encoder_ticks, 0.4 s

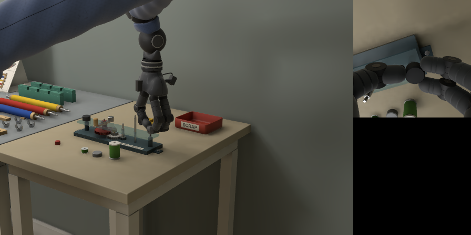R joints 125 39 -125 113 -69 20 -98, 712 -240 63, -1 1 -100, -23 -97 0, 16, tips 0 -19 157, 15 19 159, -15 20 159. Torso joints 548. Base. Camera -244 -1187 506, 72 64 -29, 67 -74 2
3469,2494,628,3329,1258,2278,938,16,0,-19,157,15,19,159,-15,20,159,548,0,0,2048

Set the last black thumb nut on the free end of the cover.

3461,2478,625,3335,1253,2259,953,1,0,-15,156,15,16,157,-15,16,158,548,0,0,2048
